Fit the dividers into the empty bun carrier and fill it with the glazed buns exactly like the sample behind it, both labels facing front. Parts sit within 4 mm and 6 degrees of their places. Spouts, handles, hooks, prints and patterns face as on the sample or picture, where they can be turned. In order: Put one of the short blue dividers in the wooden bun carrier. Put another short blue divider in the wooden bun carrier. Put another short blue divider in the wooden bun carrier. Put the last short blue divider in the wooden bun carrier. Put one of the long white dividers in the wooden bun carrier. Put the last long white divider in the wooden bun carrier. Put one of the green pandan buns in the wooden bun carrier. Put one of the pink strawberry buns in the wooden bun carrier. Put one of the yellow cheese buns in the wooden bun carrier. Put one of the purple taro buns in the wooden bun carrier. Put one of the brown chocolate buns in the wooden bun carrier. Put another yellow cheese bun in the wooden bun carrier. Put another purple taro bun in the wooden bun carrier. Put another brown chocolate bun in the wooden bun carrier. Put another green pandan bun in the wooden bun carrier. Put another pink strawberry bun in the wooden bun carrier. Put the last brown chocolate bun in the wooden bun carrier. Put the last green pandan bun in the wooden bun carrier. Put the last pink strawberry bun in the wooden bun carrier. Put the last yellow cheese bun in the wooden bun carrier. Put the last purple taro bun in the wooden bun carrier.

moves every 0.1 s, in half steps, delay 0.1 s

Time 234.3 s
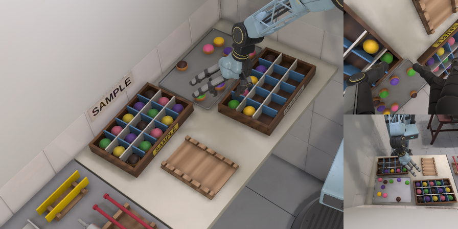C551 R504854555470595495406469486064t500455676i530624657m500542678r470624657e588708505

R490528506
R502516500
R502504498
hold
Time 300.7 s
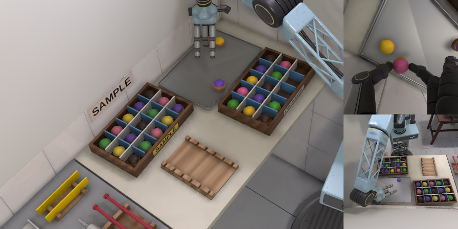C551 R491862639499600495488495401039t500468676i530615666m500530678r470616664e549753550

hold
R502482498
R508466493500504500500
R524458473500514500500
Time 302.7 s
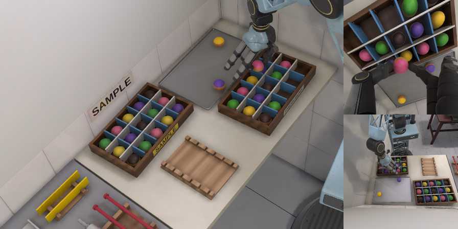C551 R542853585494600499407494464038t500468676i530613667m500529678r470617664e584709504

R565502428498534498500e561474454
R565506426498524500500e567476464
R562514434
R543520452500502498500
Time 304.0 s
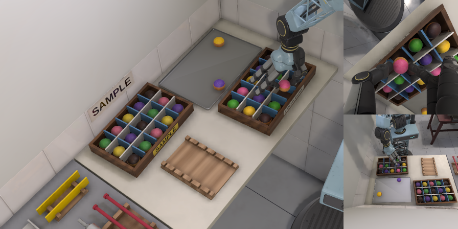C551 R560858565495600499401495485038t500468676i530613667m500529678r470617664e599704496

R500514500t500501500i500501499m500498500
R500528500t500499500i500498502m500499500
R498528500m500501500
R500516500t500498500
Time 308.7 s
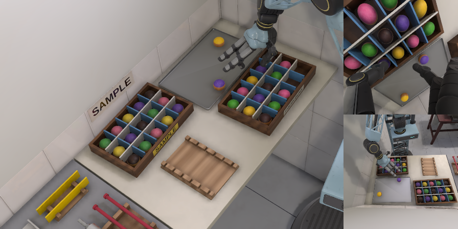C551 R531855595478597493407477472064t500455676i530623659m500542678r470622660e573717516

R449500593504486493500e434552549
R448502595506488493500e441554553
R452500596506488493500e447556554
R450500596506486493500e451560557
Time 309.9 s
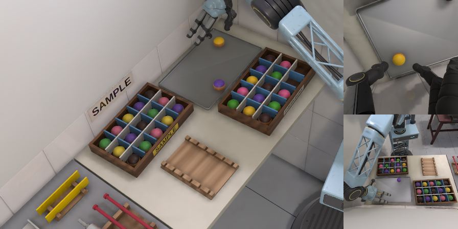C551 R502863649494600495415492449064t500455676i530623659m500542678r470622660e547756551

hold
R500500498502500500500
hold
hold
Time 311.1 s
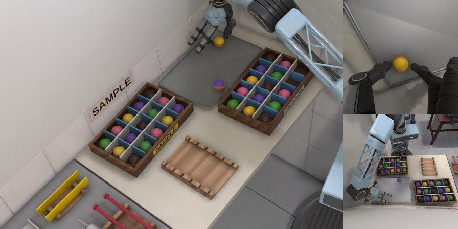C551 R503873649493600496415492449050t500462676i530622660m500535678r470621660e545759552

Rt500505500m500495500
Rt500505500m500495500
R500500498t500505500m500495500
Rt500501500m500498500
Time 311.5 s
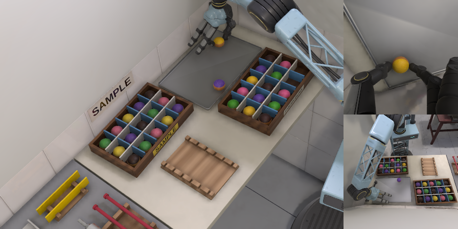C551 R503874649493600496415492449041t500466676i530622660m500531679r470621660e545759552

R500498500t500502499i500501499m500495498r500501499
R500488500t500502499i500498501r500499501
R500476500t500504499i500497502m500494498r500498502
R500460500i500498502m500495499r500498501
R500452500r500498501
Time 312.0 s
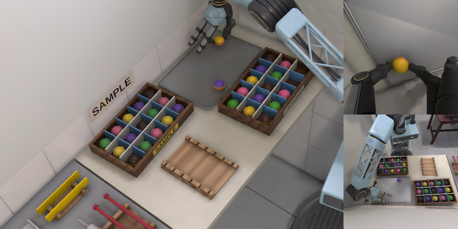C551 R503870649493600496415492449040t500466676i530616665m500529678r470619662e546757551

R500458500i500502498r500499501
R500470500r500495504
R500486500e497498495
Ri500503498r500498501
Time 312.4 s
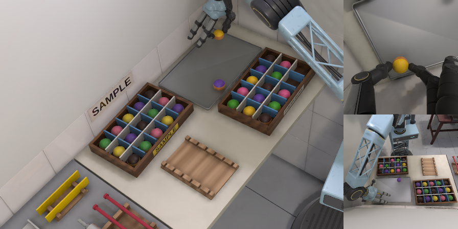C551 R503862649493600496415492449039t500467676i530613667m500529678r470616665e547755550

hold
Rr500500499
Rr500497502
hold
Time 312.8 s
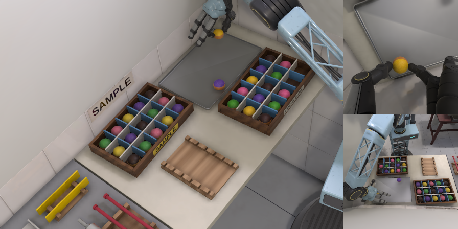C551 R503862649493600496415492449038t500467676i530616665m500529678r470614666e547755550

hold
R500484500
R505470495
R524460477500504500500
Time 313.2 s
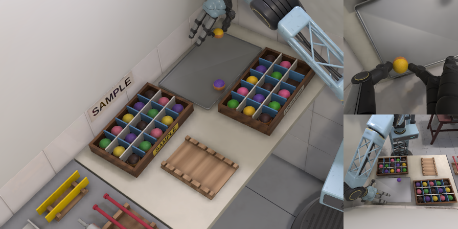C551 R503859648493600496415492449038t500467676i530616665m500529678r470611668e547753549

R542460456500508500500
R559470437500510500500e523432442
R567486427500512498500
R572496424500514498500
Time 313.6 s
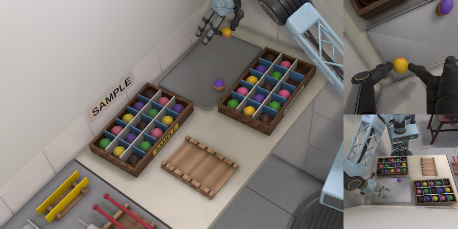C551 R515854636493600497411492455038t500467676i530616665m500528678r470611668e553739537

R574498424498514498500
R574498424498514498500e533448444
R570500423498514498500e533450442
R571500421498514498500e539452445
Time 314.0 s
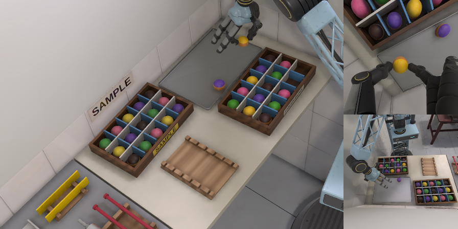C551 R530854620493600498407493465038t500467676i530616665m500528678r470611668e561727525

R572498424498514498500e542454448
R572498426498514498500
R572498426498514498500
R572500424498514498500
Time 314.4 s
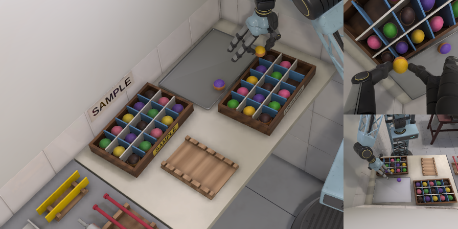C551 R546853604493600499404493475037t500467676i530616665m500528678r470611668e572717514

R572500424499514496500
R572500424501512496500e558466451
R572502426500510498500e561468454
R565508430498506500500e559474464
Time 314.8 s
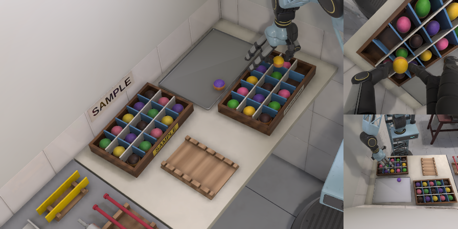C551 R562854588494600500402494484037t500467676i530616665m500528678r470611668e586708503

R556514441
R537520461498500498500
R518520482
R505514495
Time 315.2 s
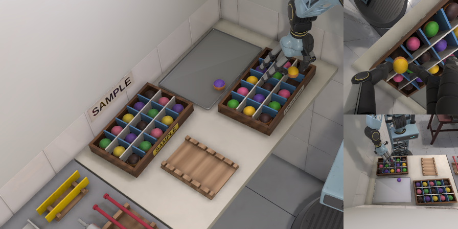C551 R570858579494600500401494485037t500467676i530616665m500528678r470611668e593706501

R502506498
hold
hold
hold
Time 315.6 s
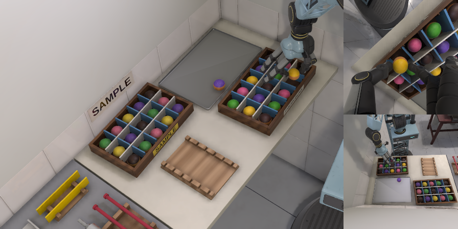C551 R571858579495600499401495485037t500467676i530616665m500528678r470611668e592706501

R500514498t500502500m500499500
R500528498t500499500m500499500
R500528500m500501500
R500516500
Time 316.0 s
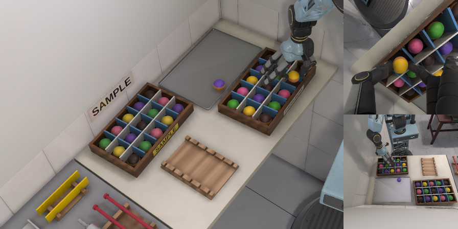C551 R571863578495600499401495485039t500467676i530616665m500529678r470611668e589708503

Rt500499500m500502500
R498498500t500498500m500503500r500501499
R496486501499500506500t500497500m500503500
R492476500499500514500t500498500i500504497m500503500r500507495
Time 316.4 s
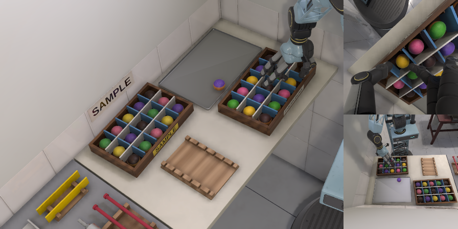C551 R570862578494600499401493485043t500465676i530616665m500531678r470611667e590707503

R484480497497500524500i500506495r500510493
R475488494495500530500i500506495r500510492
R470494497496500528500i500505495m500501500r500507494
R476496497497500524500i500504497r500504496
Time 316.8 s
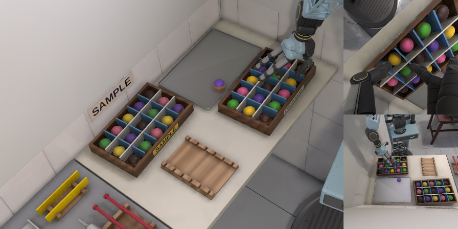C551 R565859578475597496404475485045t500464676i530622660m500533678r470621660e597706505

R486498497i500503497
Ri500504496
R498500500500500502500i500502498r500501499
hold
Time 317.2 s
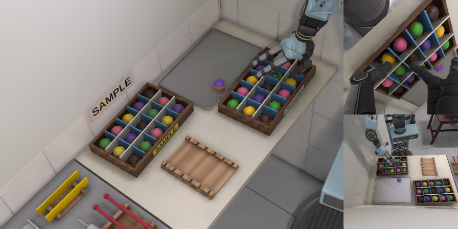C551 R563859577470595496406469485046t500464676i530624657m500533678r470624657e598706506

hold
hold
R486504499t500498500m500502500
R472508498t500495500m500505500
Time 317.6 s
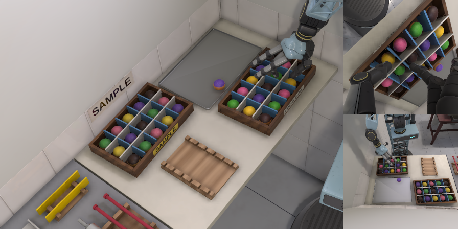C551 R562859577469595496406469486046t500464676i530625657m500534678r470624657e598706506

R469514499t500491500m500509500
R476516499
R486516499
R496512499
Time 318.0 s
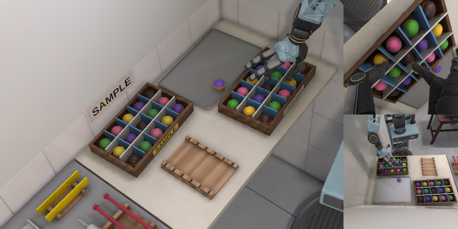C551 R557862577469595495406469485062t500457676i530625657m500542678r470624657e593707508

R506508499
R510504500
R508502500
Rt500498500
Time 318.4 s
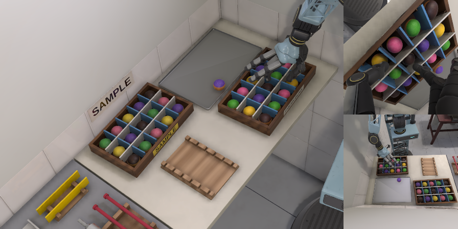C551 R558863577469595496406469485062t500457676i530625657m500542678r470624657e593708509

hold
Rt500498500
R500498500t500498500
R500486502
R493472503
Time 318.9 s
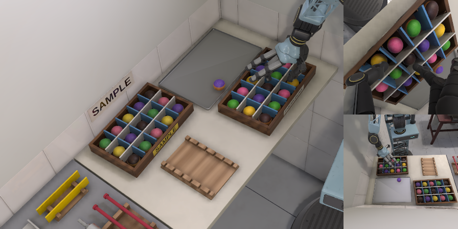C551 R558862577469595495406469485064t500455676i530625657m500542678r470624657e594707508

R468464505500496498500t500500501
R438464511501492494500e480502481
R413476516500486490500t500501500
R400488517503480488500
